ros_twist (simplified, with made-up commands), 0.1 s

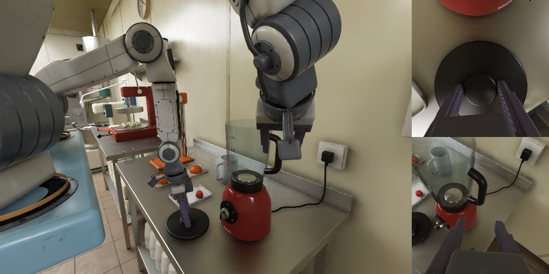R 699 -268 1231, 59 39 -71, 55 -83 0, 44. L 611 -3 939, 15 -9 -99, -50 -87 0, 51. Camera 360 -484 1357, 55 79 -25, 82 -58 -2

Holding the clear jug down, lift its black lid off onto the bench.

right_twist: {linear: {x: 0.000, y: 0.000, z: 0.000}, angular: {x: 0.00, y: 0.00, z: 0.00}}
right_gripper: {position: 0.044}
left_twist: {linear: {x: 0.003, y: 0.001, z: -0.002}, angular: {x: 0.00, y: 0.00, z: 0.00}}
left_gripper: {position: 0.066}
